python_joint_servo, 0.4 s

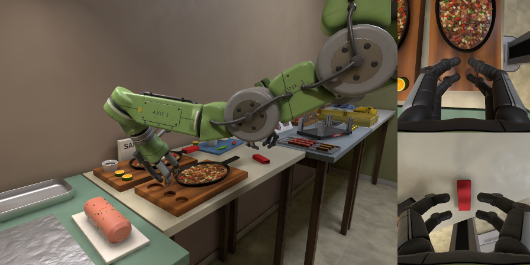R joints 11 -29 80 42 143 113 -114, 456 -270 56, 1 0 -100, -41 -91 0, 44, tips 19 -30 131, 18 30 131, -18 30 130, -18 -30 131. L joints 20 -9 56 50 77 -131 34, 485 220 71, 1 -50 -87, -100 -3 0, 13, tips 18 15 147, 18 -14 147, -18 -14 146, -18 14 146. Torso joints 825. Base. Camera -49 647 365, 67 -70 -23, -72 -69 1
right.servo_j([0.191, -0.510, 1.405, 0.732, 2.490, 1.976, -1.984])
right.gripper.move(0.044)
right.move_thumb(0.019, -0.030, 0.131)
right.move_index(0.018, 0.030, 0.131)
right.move_middle(-0.018, 0.030, 0.130)
right.move_ring(-0.018, -0.030, 0.131)
left.servo_j([0.354, -0.164, 0.969, 0.865, 1.348, -2.293, 0.598])
left.gripper.move(0.013)
left.move_thumb(0.018, 0.015, 0.147)
left.move_index(0.018, -0.014, 0.147)
left.move_middle(-0.018, -0.014, 0.146)
left.move_ring(-0.018, 0.014, 0.146)
torso.move(0.825)
base.move(0.000, 0.000, 0.000)

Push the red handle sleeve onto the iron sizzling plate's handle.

right.servo_j([0.194, -0.443, 1.282, 0.703, 2.544, 1.871, -1.935])
right.move_thumb(0.019, -0.031, 0.130)
right.move_middle(-0.018, 0.030, 0.131)
right.move_ring(-0.018, -0.031, 0.131)
left.move_thumb(0.018, 0.014, 0.147)
left.move_middle(-0.018, -0.014, 0.147)
left.move_ring(-0.018, 0.014, 0.147)
